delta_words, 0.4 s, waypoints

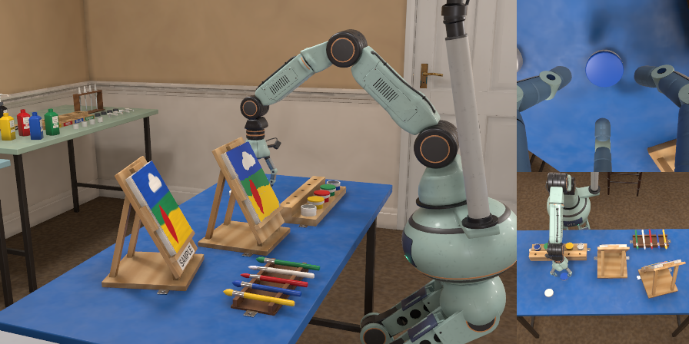R -13 534 1909, 1 100 0, 14 0 -99, 68, tips 0 -42 147, 37 21 147, -37 21 146. Base. Camera 608, 0 25 97, 100 1 0

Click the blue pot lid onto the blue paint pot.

R down 29 near 2 close 1t500499500i501500500m499500500 B500500500
